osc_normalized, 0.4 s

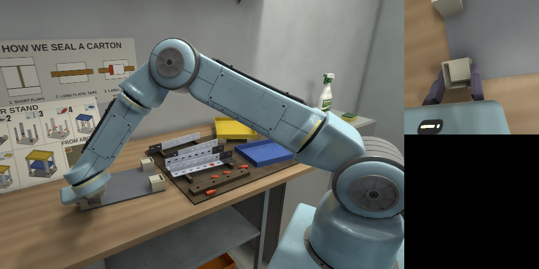R 702 145 30, 57 -35 -74, -53 -85 0, 43. Base. Camera 90 481 480, 52 -77 -38, -83 -56 -1

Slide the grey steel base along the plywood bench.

[-0.270, 0.073, 0.004, 0.000, 0.004, 0.072, 0.09, 0.000, 0.000, 0.000]
